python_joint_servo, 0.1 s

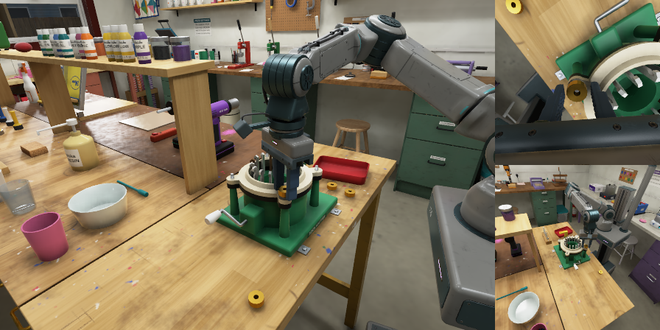R joints 38 63 94 114 -64 82 -156, 472 153 1001, 0 0 -100, 78 -63 0, 36. Torso joints 532. Camera 316 643 1312, 39 -80 -44, -91 -42 -4
arm.servo_j([0.656, 1.107, 1.632, 1.990, -1.122, 1.435, -2.719])
arm.gripper.move(0.036)
torso.move(0.532)

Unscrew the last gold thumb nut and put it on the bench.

arm.servo_j([0.658, 1.040, 1.585, 1.990, -1.078, 1.372, -2.340])
torso.move(0.533)
